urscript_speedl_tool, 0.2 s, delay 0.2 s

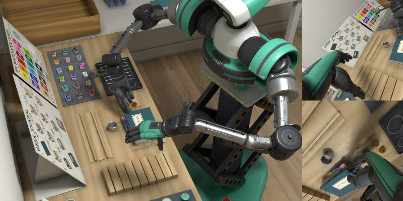R -85 1494 1470, 46 48 -75, -11 87 49, 14, tips 15 33 124, 24 61 126, 6 62 125, -10 41 63, -21 39 58. L -10 1347 1167, -21 98 8, 93 22 -29, 96, tips 15 12 123, 21 -106 124, 4 -106 125, -13 -107 122, -28 -104 102. Base. Camera 1553, 1 70 71, 100 -1 0

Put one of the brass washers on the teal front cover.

speedl(in_tool([0.036, -0.064, -0.109, -0.51, 0.03, 0.11]), a=5) # right
rq_move(220) # right
set_thumb([0.000, 0.000, 0.000]) # right
set_index([0.000, 0.000, 0.000]) # right
set_middle([0.000, 0.000, 0.000]) # right
set_ring([0.000, 0.000, 0.000]) # right
set_little([0.000, 0.000, 0.000]) # right
speedl(in_tool([0.000, 0.000, 0.000, 0.00, 0.00, 0.00]), a=5) # left
rq_move(0) # left
set_thumb([0.000, 0.000, 0.000]) # left
set_index([0.000, 0.000, 0.000]) # left
set_middle([0.000, 0.000, 0.000]) # left
set_ring([0.000, 0.000, 0.000]) # left
set_little([0.000, 0.000, 0.000]) # left
set_base([0.000, 0.000, 0.00])
